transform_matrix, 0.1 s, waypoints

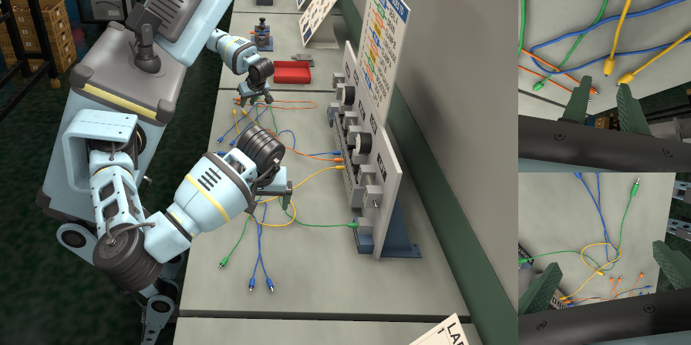R 406 -342 240, 0 34 -94, -100 1 0, 110. L 363 461 61, -24 43 -87, -88 -47 1, 32. Base. Camera 393 -1113 912, 1 80 -60, 100 0 2
right matrix: -0.007 -1.000 -0.001 0.406 -0.941 0.006 0.338 -0.342 -0.338 0.003 -0.941 0.240; gripper: 0.110
left matrix: 0.403 -0.882 -0.243 0.363 -0.770 -0.470 0.432 0.461 -0.495 0.013 -0.869 0.061; gripper: 0.032
base: 0.000 0.000 0.000

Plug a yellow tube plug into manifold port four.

right matrix: -0.013 -1.000 0.001 0.406 -0.941 0.013 0.338 -0.342 -0.338 0.004 -0.941 0.239; gripper: 0.109
left matrix: 0.406 -0.879 -0.249 0.361 -0.766 -0.476 0.432 0.467 -0.498 0.015 -0.867 0.058
